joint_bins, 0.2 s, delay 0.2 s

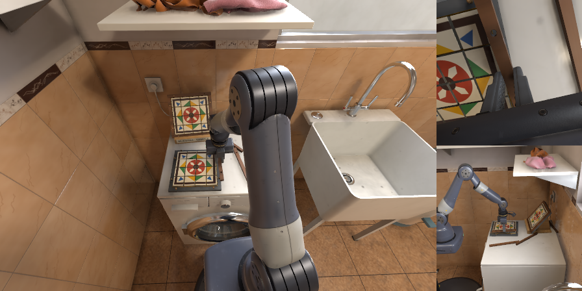R joints -11 42 91 0 47 11, 502 85 64, 1 0 -100, 0 -100 0, 15. Torso joints 538. Base. Camera 19 145 711, 66 -7 -75, -11 -99 0

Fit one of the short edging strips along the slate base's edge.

127 128 128 126 127 132 21 128 128 128 128
